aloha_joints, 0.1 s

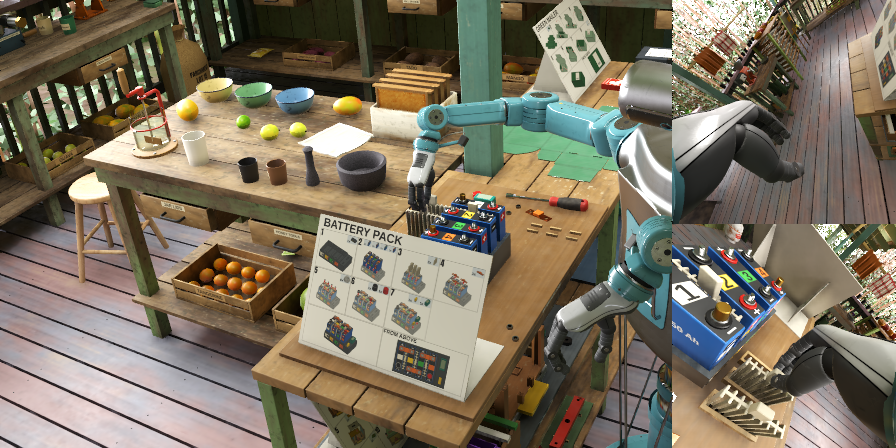R joints 81 72 -66 78 110 -71 -48, 521 -434 997, 0 0 -100, 64 77 0, 5, tips 15 36 124, 20 56 126, 5 57 125. L joints 6 106 29 106 99 -76 24, 449 431 1195, 0 0 -100, -100 -1 0, 43, tips 15 -18 125, 21 -76 126, 5 -76 126. Torso joints 288. Base. Camera 826 1328 2036, -4 -86 -51, -99 12 -12
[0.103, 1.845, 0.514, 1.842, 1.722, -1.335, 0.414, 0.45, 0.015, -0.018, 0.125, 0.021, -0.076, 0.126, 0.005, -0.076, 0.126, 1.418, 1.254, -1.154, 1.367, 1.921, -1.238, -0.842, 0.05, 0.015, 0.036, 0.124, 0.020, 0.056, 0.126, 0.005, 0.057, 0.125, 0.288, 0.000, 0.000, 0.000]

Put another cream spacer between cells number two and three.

[0.104, 1.844, 0.514, 1.842, 1.721, -1.335, 0.413, 0.45, 0.015, -0.018, 0.125, 0.021, -0.076, 0.126, 0.005, -0.076, 0.126, 1.438, 1.253, -1.145, 1.367, 1.915, -1.262, -0.828, 0.00, 0.017, 0.057, 0.117, 0.020, 0.042, 0.120, 0.005, 0.050, 0.123, 0.288, 0.000, 0.000, 0.000]
